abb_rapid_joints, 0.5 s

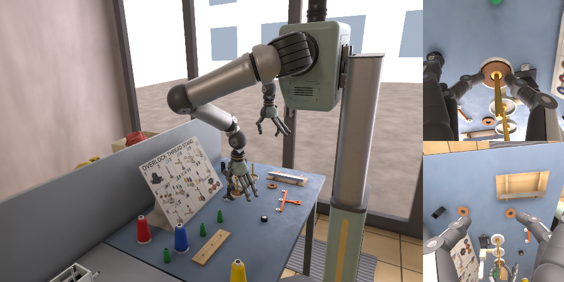R joints 91 69 -117 135 -71 -18 -26, 324 -303 247, 0 0 -100, -100 0 0, 69, tips 0 -44 145, 23 103 129, 0 43 147, -23 100 132. L joints 71 21 -122 112 -58 -31 -18, 316 84 99, 2 -2 -100, 97 -25 3, 29, tips 0 26 144, 23 -79 145, 0 -21 145, -23 -82 144. Torso joints 927. Base. Camera -169 1039 701, 51 -80 -33, -85 -52 -5
T_ROB_R: MoveAbsJ [91.1,68.5,-116.7,135.5,-71.3,-17.6,-26.1], vmax, fine, tool0;
T_ROB_R: g_MoveTo 69.2;
T_ROB_R: Set_thumb [0.0,-44.4,144.8];
T_ROB_R: Set_index [23.0,102.5,129.3];
T_ROB_R: Set_middle [0.0,42.5,146.7];
T_ROB_R: Set_ring [-23.0,99.9,131.6];
T_ROB_L: MoveAbsJ [71.4,21.2,-122.0,112.0,-57.6,-31.4,-17.7], vmax, fine, tool0;
T_ROB_L: g_MoveTo 29.3;
T_ROB_L: Set_thumb [0.0,25.9,143.8];
T_ROB_L: Set_index [23.0,-78.9,144.8];
T_ROB_L: Set_middle [0.0,-21.0,144.8];
T_ROB_L: Set_ring [-23.0,-82.3,143.6];
Set_torso [927.4];
Set_base [0.0,0.0,0.0];

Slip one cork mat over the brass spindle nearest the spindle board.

T_ROB_R: MoveAbsJ [85.4,60.8,-116.5,126.9,-66.1,-19.6,-22.2], vmax, fine, tool0;
T_ROB_R: g_MoveTo 60.2;
T_ROB_R: Set_thumb [0.0,-39.2,144.8];
T_ROB_R: Set_index [23.0,102.0,129.6];
T_ROB_R: Set_middle [0.0,35.3,146.7];
T_ROB_R: Set_ring [-23.0,101.8,129.7];
T_ROB_L: MoveAbsJ [71.4,21.2,-122.0,111.9,-57.5,-31.3,-17.9], vmax, fine, tool0;
T_ROB_L: g_MoveTo 16.4;
T_ROB_L: Set_thumb [0.0,26.9,143.8];
T_ROB_L: Set_index [23.0,-92.4,136.9];
T_ROB_L: Set_middle [0.0,-20.0,144.8];
T_ROB_L: Set_ring [-23.0,-96.3,134.6];
